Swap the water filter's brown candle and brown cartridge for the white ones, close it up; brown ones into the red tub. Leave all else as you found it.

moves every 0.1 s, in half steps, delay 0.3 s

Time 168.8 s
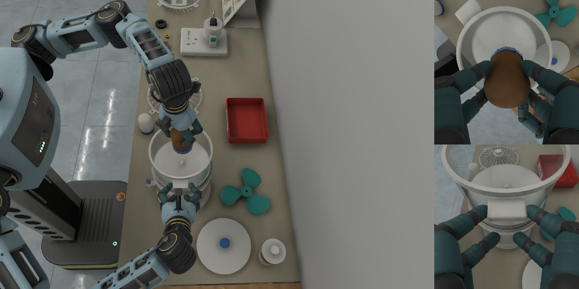C560 R490703329497557582600500503039t519473632i519528631m481514628r481486628e423690253 L489673360507600504583497444029t520523630i519478630m481475631r481526631e446640420

Rt500507499i501488497m500509503r500492503 L561520599512546478500i502539478m502541477r502458477
Rt500506499i501490498m500509503r500491503 L563532599510546478500i502539478m502541477r502458477
Rt500507499i501489498m500505502r500495502 L561540597510544476500i502539478m502541477r502458477
Rt500509498i501485497m500499500r500501500 L561546597510542476500i502539478m502541477r502458477
Rt500511497i501482495m500494498r500506498 L559550595510540476500t498476490i502539478m502541477r502458477
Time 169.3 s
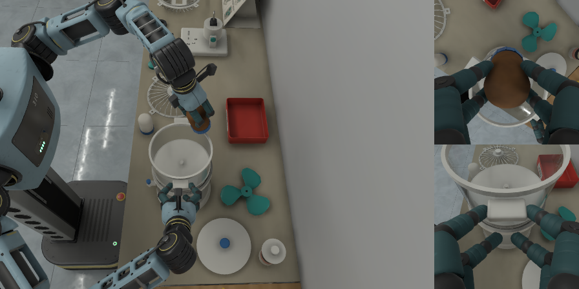C560 R490703329498557582600500503039t519473631i519528631m481514628r481486629e423690253 L500672375524597508562491422029t520523630i519478630m481475631r481526631e445638430

Rt500512497i501482495 L559554593508536476500i502539478m502541477r502458477
Rt500511497i501483495 L559556591508532474500i502539478m502541477r502458477
Rt500510498i501484496m500499500r500500499 L557560591508526472500i502539478m502542477r502458477
Rt500509498i501485496m500502500r500498500 L557562589508522472500t499475490i502539478m502542477r502458477
Rt500508498i501486497m500503501r500497501 L557564589508518472500i502539478m502542477r502457477
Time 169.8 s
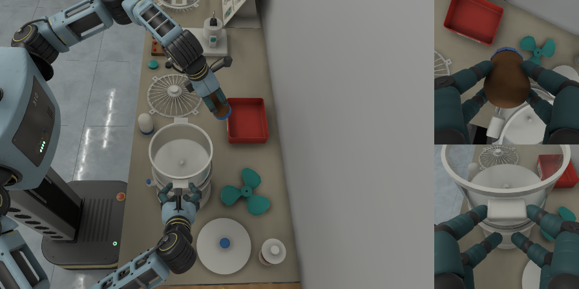C560 R490703329498557582600500503039t519473631i519528631m481512628r481488628e423690253 L515683396543590505534489407029t519523630i519478630m481475631r481526631e442646451

Ri501487497m500504501r500497501 L557566585508514472500i502539478m502542477r502458477
Rt500509498i501485496m500501500r500499500 L555568585508510470500i502539478m502542477r502458477
Rt500511498i501483496m500498500r500502500 L555570583510508470500i502539478m502541477r502458477
Ri501481495m500496499r500504499 L553576581510508470500t498476490i502539478m502541477r502458477
Rt500512497i501480494m500495498r500505498 L553578577512508472500i502539478m502541477r502458477
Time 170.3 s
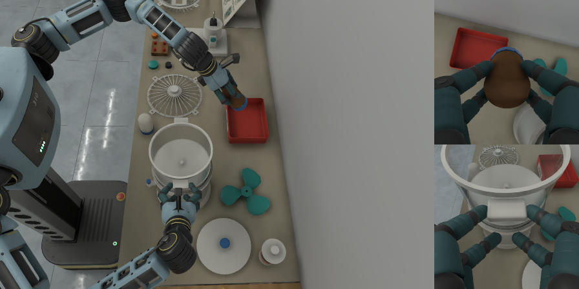C560 R490703329498557582600500503039t519473631i519528631m481515628r481485628e423690253 L527694411558581503520489403029t520523630i519478630m481475631r481526631e438653461

Rt500511497i501482495m500498499r500502499 L551582575512508472500i502539478m502541477r502458477
Rt500510498i501484496m500501500r500498500 L549586570512510472500i502539478m502541477r502458477
Rt500508499i501486497m500504502r500496502 L545592566512512472500i502539478m502542477r502458477
Ri501487497m500505502r500495502 L543596562510512476500i502539478m502542477r502458477
Rt500508498i501487497m500503501r500497501 L537602556510512480500i502539477m502542476r502458476
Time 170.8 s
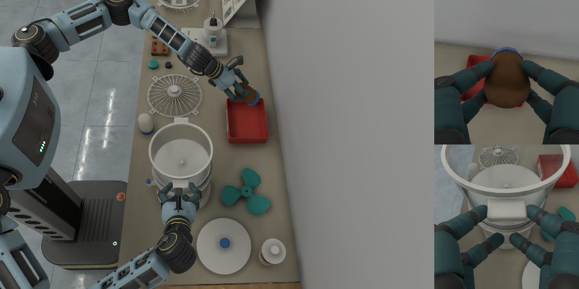C560 R490703329498557582600500503038t519473631i519528631m481511627r481489627e423690253 L539710427573568505513494401029t519523630i519478630m481475631r481526631e435662467

Ri501487497m500502500 L534606548506510486500i502539477m502542476r503458476
Rt500508498i501488497m500502500r500498500 L524612538504508490500i503539477m503542476r503458476
Ri501487497m500501500r500499500 L516616526502504494500i503539477m503542476r503458476
Rt500511498i501482496m500496499r500504499 L508616514i503539477m503542476r503458476
Rt500513497i501479494m500492498r500508498 L502610506i503539477m503542476r503457476
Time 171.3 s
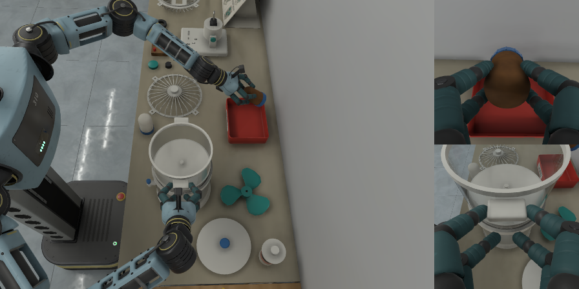C560 R490703329498557582600500503039t519473631i519528631m481515629r481485629e423690253 L548730439582557503504500400029t519523630i519478630m481475631r481526631e435673467

Rt500514496i501478493m500492497r500508497 L498592500i503539477m503542476r503457476
Rt500513496i501480494m500496498r500504498 L496570498i503539477m503542476r503457476
Rt500511498i501483496m500502501r500498501 L496546498i503539477m503542476r503458476
Rt500508498i501486496m500506502r500494502 L496530498i503539477m503542476r503458476
Rt500507499i501487497m500507503r500493503 L496518500i503539477m503542476r503458476
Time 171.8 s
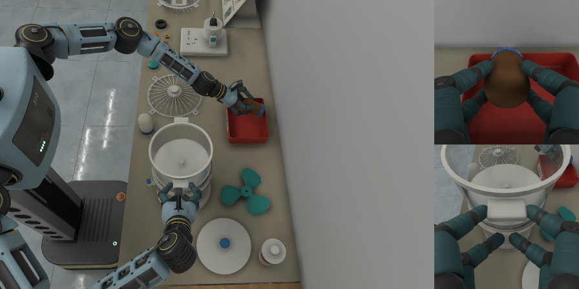C560 R490703329498557582600500503038t519473631i519528631m481509627r481491627e423690253 L550751441583556502502501400029t519523630i519478630m481475631r481526631e437686460

Ri501488498m500506502r500494502 L496510498i503539477m503542476r503458476
Rt500508499i501487497m500502501r500498501 Lt499487496i502522491m502524491r502476491
Rt500510498i501484496m500498499r500502499 Lt500500501i500500501m500499500r500500501
Ri501483496 Lt500502500i500498500m500498500r500502500
Ri501485496m500498499r500502499 Lt500504500i500496500m500496500r500504500
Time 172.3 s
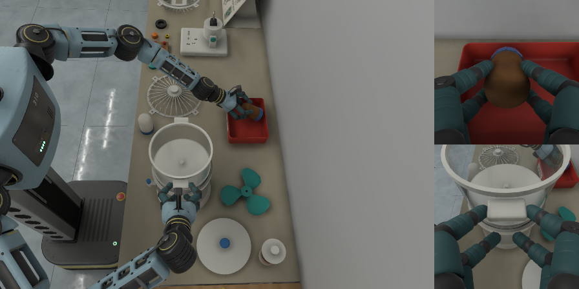C560 R490703329498557582600500503039t519473631i519528631m481516629r481484629e423690253 L549757441583556502503500400029t519523630i519478630m481475631r481526631e437691456

Rt500509498i501486496m500501500r500499500 Lt499510500i500489500m500491500r500509500
Rt500508498i501486497 Lt499512500i500487500m500490500r500510499
Ri501487497m500502501r500498501 Lt499509501i500490500r500508500
Ri501487497 L498496500t500504501i500496500m500497500r500502500
Rt500509498i501485496m500499500r500501500 Lr500499500
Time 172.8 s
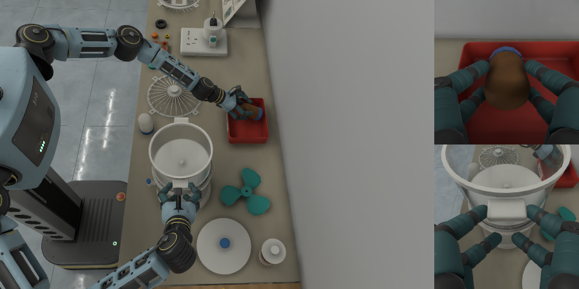C560 R490703329498557582600500503039t519473632i519528631m481514628r481486628e423690253 L549757441583556502503500400048t519533630i519468631m481466631r481535631e437691456

Rt500510498i501484496m500497499r500503499 Lt500499500m500501500
Ri501484496 L496496500
Ri501484496m500498499r500502499 L486488500
Ri501485496m500501500r500499500 L474474500e488480532
Rt500509498i501486496 L454450500
